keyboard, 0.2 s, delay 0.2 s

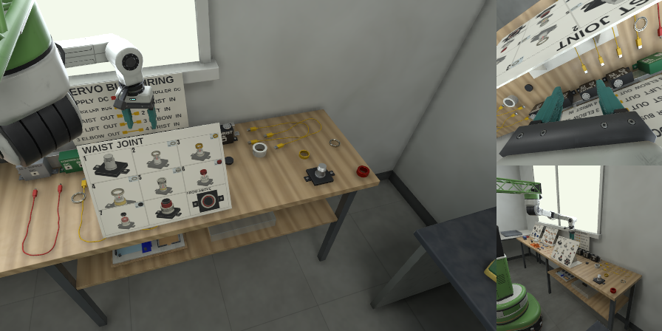R -311 639 781, 0 100 -1, -100 0 -4, 63. Base. Camera 895, 3 72 69, 100 -4 0

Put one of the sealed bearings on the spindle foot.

> a39 f29 w4 e1
